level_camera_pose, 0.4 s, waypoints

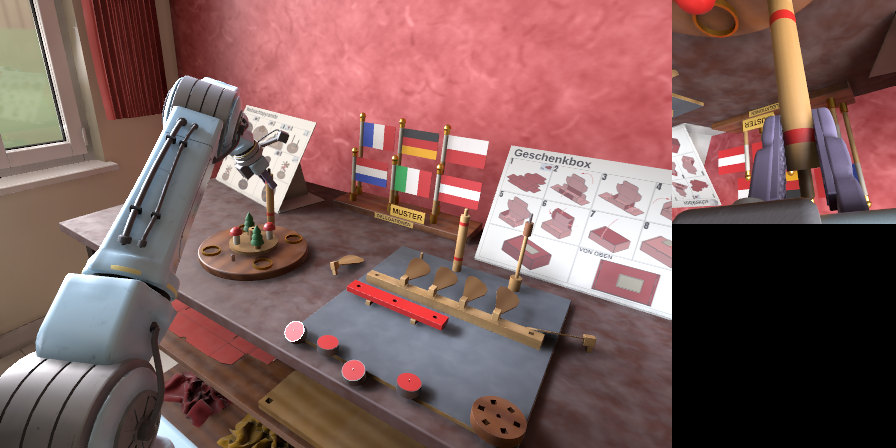R -155 337 994, 45 83 34, -60 0 80, 18. Base. Camera 500, 1 41 91, 100 -3 0
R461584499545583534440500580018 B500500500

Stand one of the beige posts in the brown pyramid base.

R461587499544583534440499580000 B500501500
